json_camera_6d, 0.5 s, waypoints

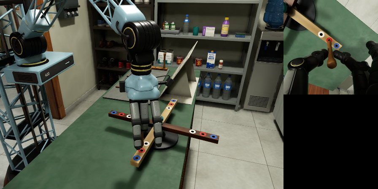R -1 96 678, 0 91 40, 21 40 -89, 8, tips 0 -17 175, 30 95 176, 0 14 177, -30 95 176. Base. Camera 574, 0 -89 -45
{"arm": {"position": [-0.001, 0.096, 0.678], "rotation": [0.979, -0.085, 0.188, 0.206, 0.396, -0.895], "gripper": 0.008, "thumb": [0.000, -0.017, 0.175], "index": [0.030, 0.095, 0.176], "middle": [0.000, 0.014, 0.177], "ring": [-0.030, 0.095, 0.176]}, "base": [0.000, 0.000, 0.000]}

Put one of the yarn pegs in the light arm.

{"arm": {"position": [0.000, 0.103, 0.682], "rotation": [0.980, -0.082, 0.181, 0.199, 0.387, -0.900], "gripper": 0.000, "thumb": [0.000, -0.006, 0.170], "index": [0.030, 0.095, 0.176], "middle": [0.000, -0.003, 0.170], "ring": [-0.030, 0.095, 0.176]}, "base": [0.000, 0.000, 0.001]}
